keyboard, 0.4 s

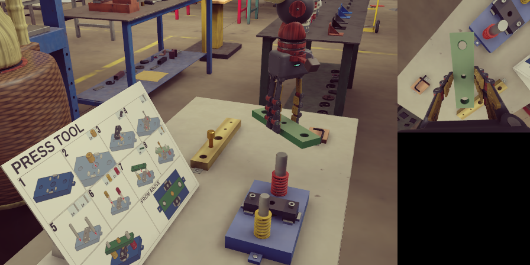R 210 421 919, 0 100 0, -90 0 -45, 53. Base. Camera 567, -1 44 90, 100 1 0

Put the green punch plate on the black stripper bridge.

> a22 r34 s77 e16 x10
